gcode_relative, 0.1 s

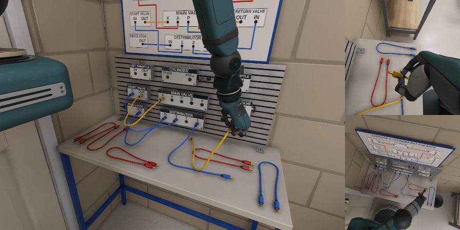R 510 -307 186, 50 37 -79, -27 -79 -54, 0, tips 17 36 106, 19 56 108, 6 45 62. Camera -61 -391 466, 82 42 -39, 47 -88 2

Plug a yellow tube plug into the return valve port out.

G91 G1 X0.0 Y-10.9 Z8.2 A-0.2 B0.1 C-0.1 S0.0
